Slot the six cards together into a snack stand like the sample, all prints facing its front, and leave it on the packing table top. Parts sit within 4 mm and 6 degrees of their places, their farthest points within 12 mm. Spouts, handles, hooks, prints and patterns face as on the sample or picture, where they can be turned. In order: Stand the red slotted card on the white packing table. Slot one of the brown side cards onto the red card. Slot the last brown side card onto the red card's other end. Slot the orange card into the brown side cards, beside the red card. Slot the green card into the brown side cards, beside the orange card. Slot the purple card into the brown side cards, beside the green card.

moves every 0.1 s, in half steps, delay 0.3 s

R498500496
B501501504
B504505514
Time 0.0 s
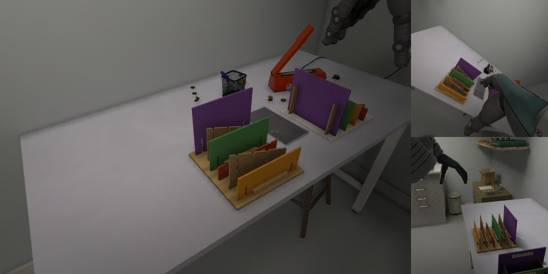C538 R558535347500600500450500586096t515488623i521606624m504606625r487607622l472604602e642495369

R498500498 B509511528
B513518543
B517523556
B519527566
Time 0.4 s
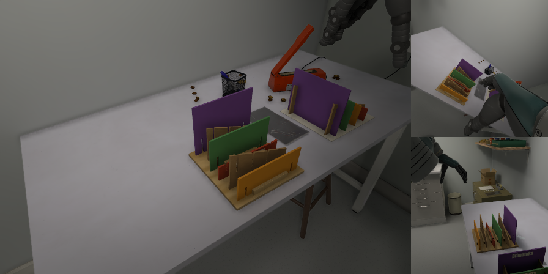C538 R556535346500600499448500585096t515488623i521606624m504606625r487607622l472604602e640495370

B521530574
B522532578
B523533580
B522532579
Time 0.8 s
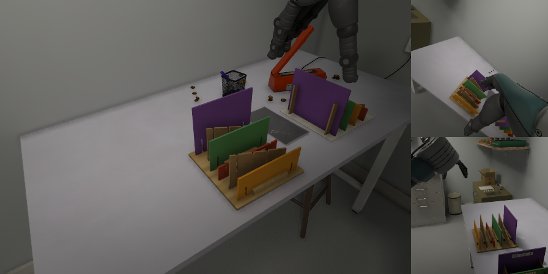C538 R531535334500600499435501576096t515488623i521606624m504606625r487607622l472604602e614495371

B521531575
B519528568
B517524558
B513518547
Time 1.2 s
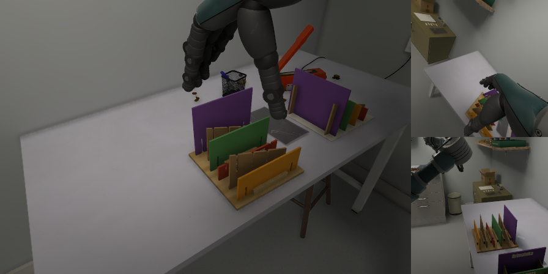C538 R503535311500600500419501559096t515488623i521606624m504606625r487607622l472604602e575495366

B510513534
B506507520
hold
hold
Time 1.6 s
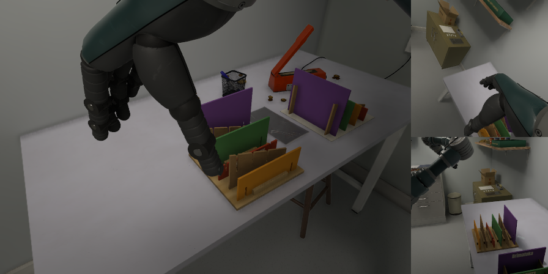C538 R486535291501600500411501546096t515488623i521606624m504606625r487607622l472604602e547495356

hold
hold
hold
hold
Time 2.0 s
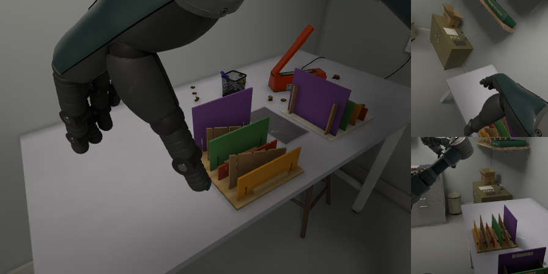C538 R485535289500600500410500544096t515488623i521606624m504606625r487607622l472604602e541495353

hold
hold
R504500502500506500500t500502501i500498501m500498500r500498500l500499501
R505500511498516502500t500507501i500493501m500492500r500492500l500495503
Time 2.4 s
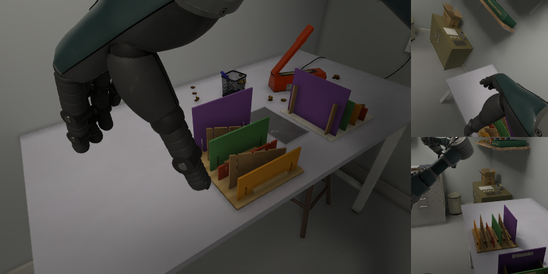C538 R484535289500600500410501544096t515488623i521606624m504606625r487607622l472604602e542495353

R508500523496530504500t500511501i500489501m500488500r500488500l500492504
R509498533493544505500t500512501i500487500m500488500r500488500l500492504e522478500
R512498541493556507500t500512500i500489500m500488500r500488500l501492504e541450490
R516498548493564509500t500512500i500489500m500488500r500488500l501493503e548444484
R517498550495568510500t500511500i500488500m500488500r500488500l501490502e544450482
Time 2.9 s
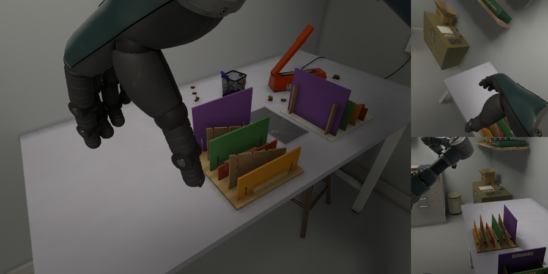C538 R485535291499600498415500553089t515495624i521598626m504599625r488599622l472600605e542494354

R517500552495570510500t500512500i500488500m500488500r500488500l500488501e538456477
R515500552497570510500t500511500i500488500m500488500r500488500l500489500e539452469
R515500552499568510500t500510500i500488500m500488500r500488500l499490500e533458471
R515498550499568512500t500509500i500488500m500488500r500488500l500489500e529460465
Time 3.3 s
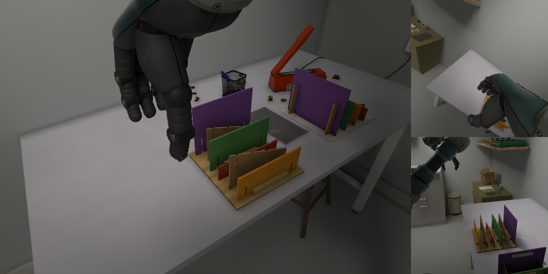C538 R488535301492600495445500584059t515509625i521583626m504584625r488584622l473589609e551485352

R516498548501568512500t500510500i500494500m500490500r500495500l500489500e519470470
R516498548503570510500t500510500i500494500m500495500r500494500l500490500e506482476
R515500550503570510500t500503499i500496499e497494484
R513502549505568511500t501513496i500490497m500495498e493498487
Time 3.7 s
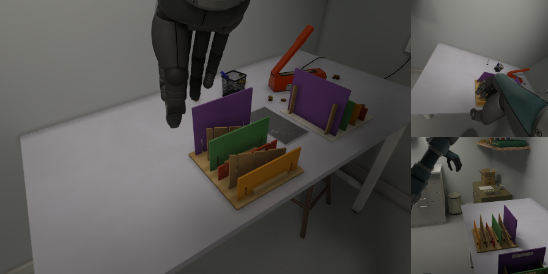C538 R490535312483598499491499600032t515522625i521568626m504569625r488569622l472574609e558476346

R516500548507568511500t500500499i500499500m500499500e491498489
R514498547507568509500t501510498i500496499m500497499e487500489
R514500547507570509500t501515495i499494498m500497499e485502491
R512502547509570507500t500496501i500502500m500501500e481506492
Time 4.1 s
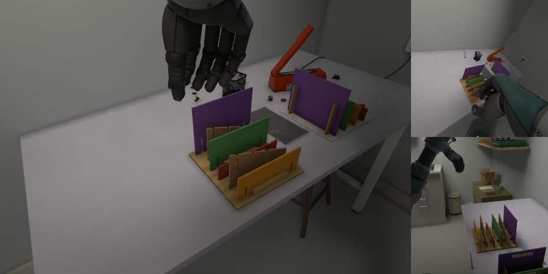C538 R493535323477597511539499592016t515531624i521561624m504563625r488563622l472565609e559473342

R512508547510568505500t499492503i500505502m500502501e476512500
R511526549512568505500e469526511
R511548549512568503500e464534519
R509574549512570503500e458540520
